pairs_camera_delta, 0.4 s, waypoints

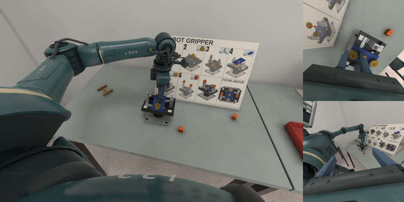R 390 110 62, -72 -33 60, 68 -48 55, 110. L 41 -34 575, -1 71 71, -1 71 -71, 31. Base. Head 33 45. Camera 485, 0 -71 -70

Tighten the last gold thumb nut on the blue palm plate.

L: position x=+0 y=+0 z=+0 rotation rx=+0.4 ry=-37.2 rz=-36.8 | base forward=+0 left=+0 turn_left=+0.0
